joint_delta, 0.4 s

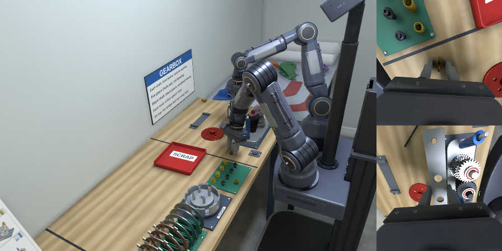R joints -18 21 10 97 -22 73 -54, 420 -95 151, 0 0 -100, -100 -1 0, 37. L joints -24 28 3 120 -42 50 -56, 369 116 16, 9 19 -98, 91 -42 0, 34. Torso joints 455. Base. Camera -97 1165 860, 47 -71 -52, -86 -51 -9

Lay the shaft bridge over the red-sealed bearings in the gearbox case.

R466389526602529528555490 L500501500499500500500500
